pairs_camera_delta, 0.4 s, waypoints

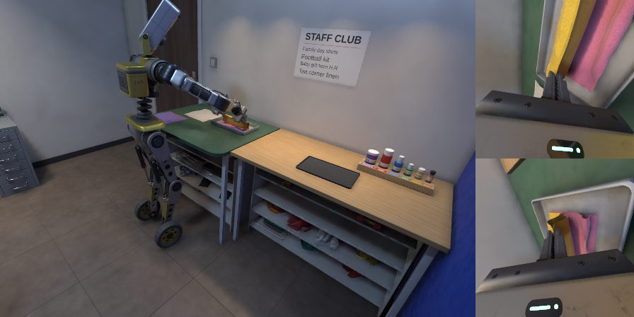R 52 -269 1742, 41 41 81, -51 84 -17, 3. L -106 -342 1856, 41 41 82, -51 84 -17, 2. Base. Camera 1451, 6 -88 -47

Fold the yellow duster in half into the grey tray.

R: position x=-19 y=+29 z=-8 rotation rx=+0.3 ry=+0.2 rz=-0.4 grip=-3 | L: position x=-18 y=+30 z=-7 rotation rx=+0.3 ry=+0.2 rz=-0.3 grip=-2 | base forward=+0 left=+0 turn_left=+0.0
